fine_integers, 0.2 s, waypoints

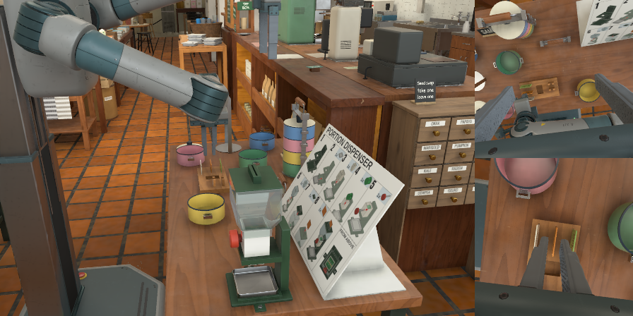R 485 57 94, -1 20 -98, 100 2 0, 19. L 663 -102 458, 0 0 -100, 0 -100 0, 128. Base. Camera 419 -1348 624, 11 92 -37, 99 -12 -2
48485,5739,9413,-20920,-21302,-2132,1905,66287,-10183,45837,-31401,-24,47,12800,0,0,0

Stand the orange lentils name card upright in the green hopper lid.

48508,5821,8883,-20837,-21358,-2221,1905,66267,-10293,45837,-31392,-22,33,12800,2,-8,1
